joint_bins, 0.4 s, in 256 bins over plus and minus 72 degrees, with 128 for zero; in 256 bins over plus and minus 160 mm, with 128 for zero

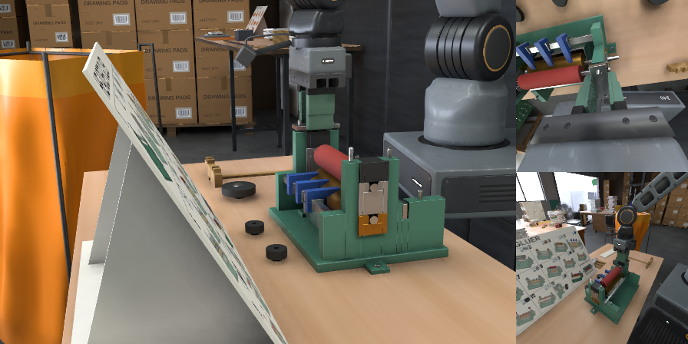R joints -33 8 124 0 48 23, 357 191 144, 0 0 -100, 18 -98 0, 21. Torso joints 462. Base. Camera 490 1069 297, -5 -97 -25, -100 6 -3

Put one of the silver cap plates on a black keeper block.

128 129 128 128 127 128 98 128 128 128 128
